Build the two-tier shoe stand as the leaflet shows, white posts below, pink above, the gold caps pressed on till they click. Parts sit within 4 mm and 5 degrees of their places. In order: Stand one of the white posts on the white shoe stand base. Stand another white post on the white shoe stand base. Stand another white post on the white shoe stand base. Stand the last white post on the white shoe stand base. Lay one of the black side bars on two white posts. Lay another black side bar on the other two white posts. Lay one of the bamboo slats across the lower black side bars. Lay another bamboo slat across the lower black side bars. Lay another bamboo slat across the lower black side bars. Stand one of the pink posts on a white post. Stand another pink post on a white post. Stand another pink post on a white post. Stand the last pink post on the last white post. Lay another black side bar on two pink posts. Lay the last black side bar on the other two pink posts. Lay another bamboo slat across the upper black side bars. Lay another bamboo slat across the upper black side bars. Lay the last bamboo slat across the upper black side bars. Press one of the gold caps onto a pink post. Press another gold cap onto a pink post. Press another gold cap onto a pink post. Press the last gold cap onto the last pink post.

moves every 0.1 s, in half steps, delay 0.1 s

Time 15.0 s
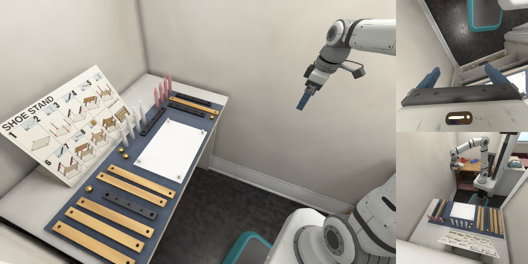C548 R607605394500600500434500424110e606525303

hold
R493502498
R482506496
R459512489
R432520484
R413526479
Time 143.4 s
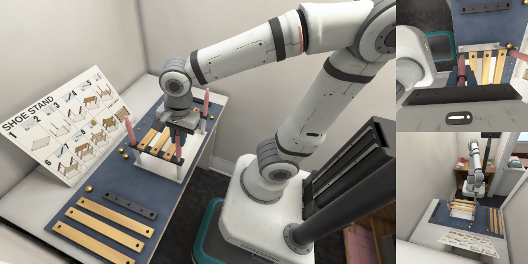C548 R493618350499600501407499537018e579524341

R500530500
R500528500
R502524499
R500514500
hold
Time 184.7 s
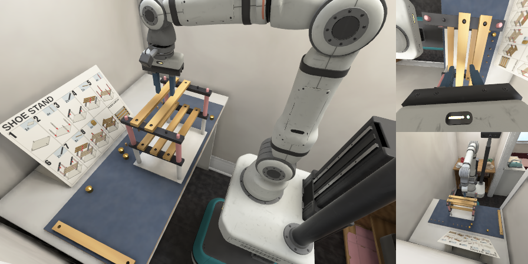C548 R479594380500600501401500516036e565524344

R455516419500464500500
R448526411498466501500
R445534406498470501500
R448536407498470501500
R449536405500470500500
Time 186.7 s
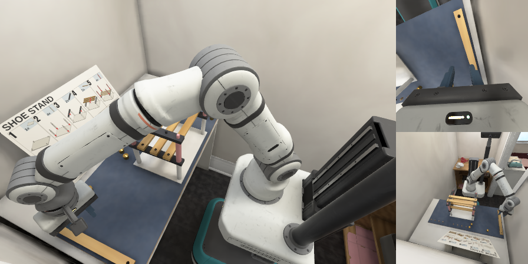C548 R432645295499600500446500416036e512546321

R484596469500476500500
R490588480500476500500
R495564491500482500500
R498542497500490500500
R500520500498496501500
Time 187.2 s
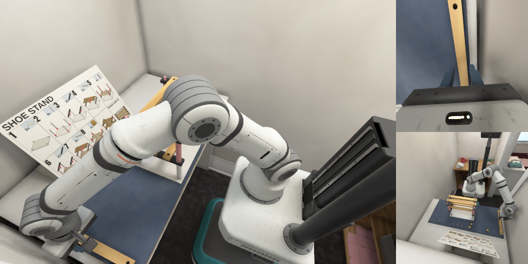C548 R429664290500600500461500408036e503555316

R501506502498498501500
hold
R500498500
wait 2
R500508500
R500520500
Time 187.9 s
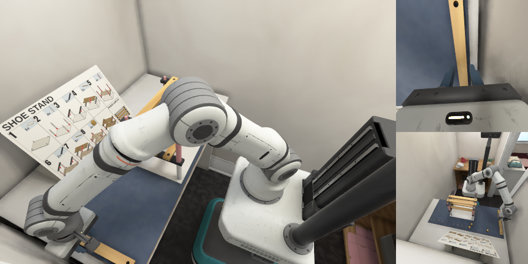C548 R429665290499600500462499407036e503556316

R500532500
R500536500
R500530500
R500520500500500500485
R503510500
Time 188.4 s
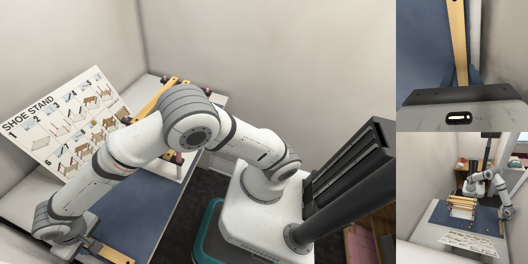C548 R429672290499600500462499407036e501559316

R502506499
R500502500
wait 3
R500502500500500500490
hold
hold
R500488500
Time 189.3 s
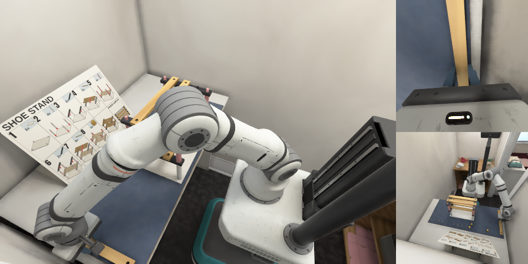C548 R429674290499600500462500407027e500559315

R500470500
R501438502
R502414503
R507394509
R512386516
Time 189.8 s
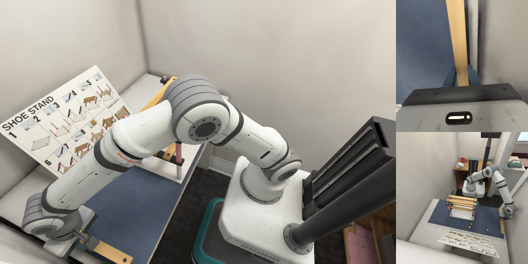C548 R430657291499600500462499407027e506552318

R518386526
R524390534500498500500
R529402541502490499500
R533412545502478499500
R538422552502468499500
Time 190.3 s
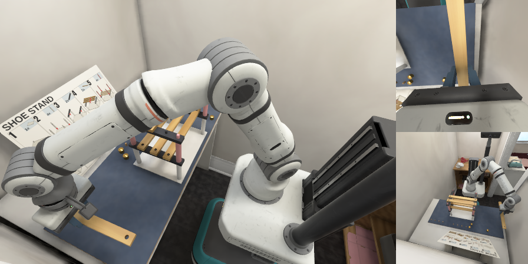C548 R436631300499600500469500405027e520540325

R543426558500464500500
R549428566500462500500
R552432573500462500500
R556434578502462499500
R558438581502464499500
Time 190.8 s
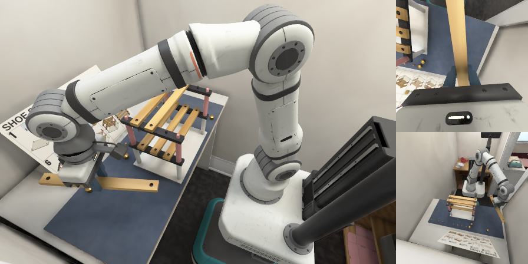C548 R449613317499600499502499400027e538530335

R559440583502464499500
R561444585502464499500
R562446586502464499500
R563450588502464499500
R563452588500464500500
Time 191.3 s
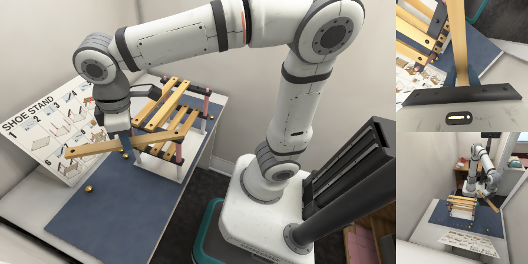C548 R464598339499600500534500406027e557525341

R563456591500464500500
R564460592502466499500
R564462592502466499500
R566464591502464499500
R564470589502464499500
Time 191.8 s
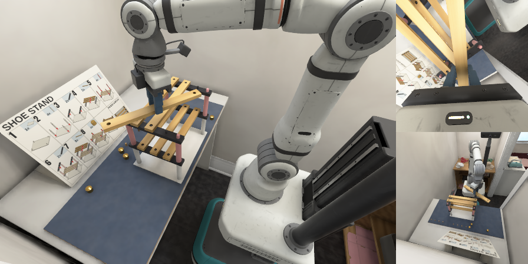C548 R481588362499600499562500421027e572524341

R555482581502462499500
R547496570502462499500
R539516561502462499500
R537536555503464500500
R530562542502466499500
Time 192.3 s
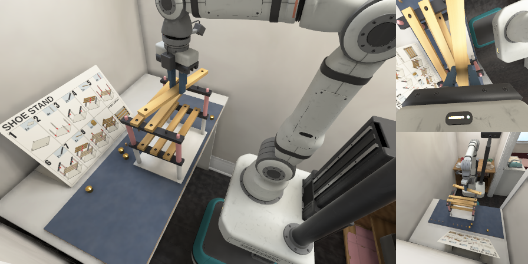C548 R492588378499600500583500443027e577524339

R521576530500468500500
R509566515500476500500
R502544506500486500500
R500520500
hold
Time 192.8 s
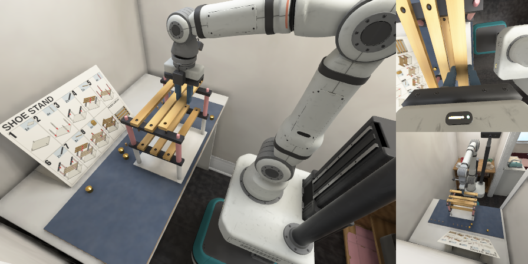C548 R496603384500600500592500462027e576524340

R500500500501500502500
hold
hold
R500498500
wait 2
R500506500
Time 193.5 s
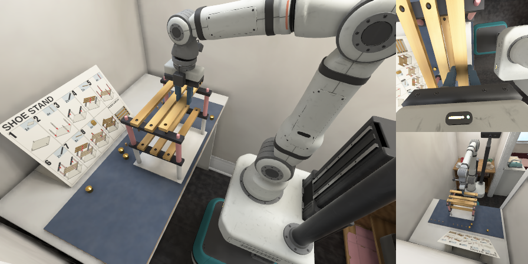C548 R496603384499600500593501462027e576524339

R500514500
R500522500
R500522500
R500522500
R500518500
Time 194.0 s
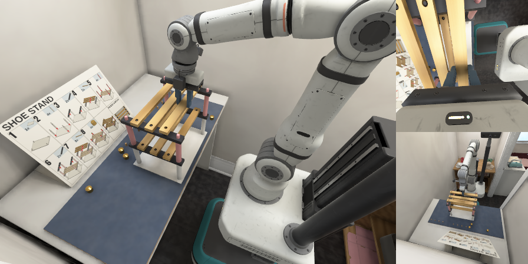C548 R496607384499600500593501462027e575524340

R502512499
hold
hold
hold
R500500500499500498510
R500500500499498498508
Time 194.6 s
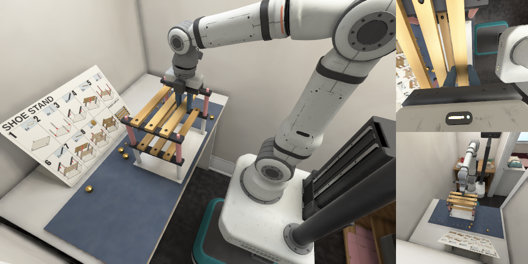C548 R496609384499600500592501462027e574524340

hold
R500500500500500500500
R500492500
R500480500500502500500
R502460506500510500500
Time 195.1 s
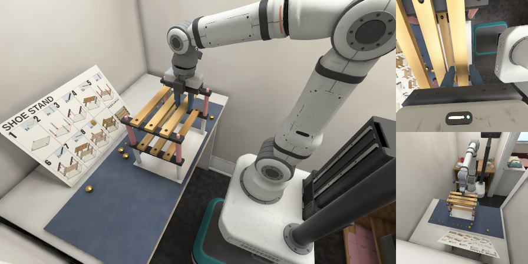C548 R496608384500600500593500462035e574524340

R509438515500520500500
R518436529500530500495
R526452540500534500500
R536476556500536500500
R547492577500538500500
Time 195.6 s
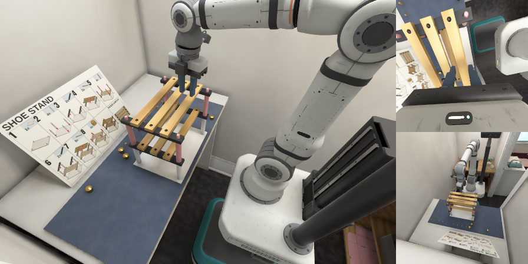C548 R500596390499600500582500443030e576524338

R558506591502540499500
R561518597502540499500
R559530596502540499500
R557538590502540499500
R554548585502540499500
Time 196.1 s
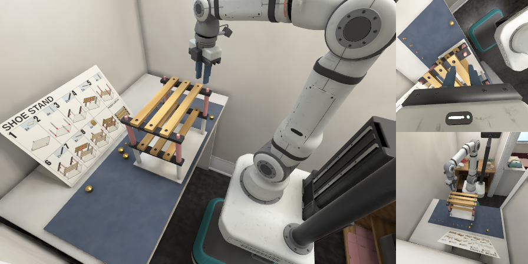C548 R515599414499600500557500418030e571524343

R551558582502540499500
R549570579502540499500
R545580571500540500500
R537586557500540500500
R527590545502542499500
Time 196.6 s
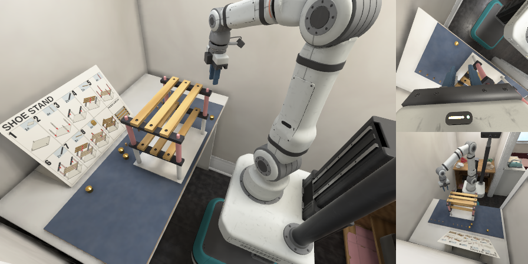C548 R527616433499600500525500403030e565525357

R518596529502540499500
R511604517502540499500
R506610508502540499500
R502614503502540499500
R500612500501540502500
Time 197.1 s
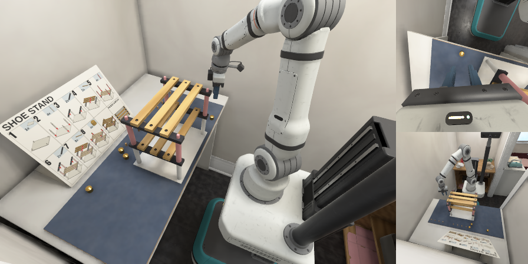C548 R531642439500600500489500401030e559529372

R500606500501536502500
R500586500500530500500
R500558500500520500500
R498530501500512500500
R500512500
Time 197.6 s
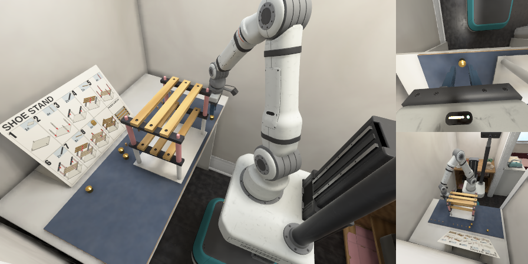C548 R530664439500600500464500407030e554535384

hold
hold
hold
hold
R500508500
R500518500
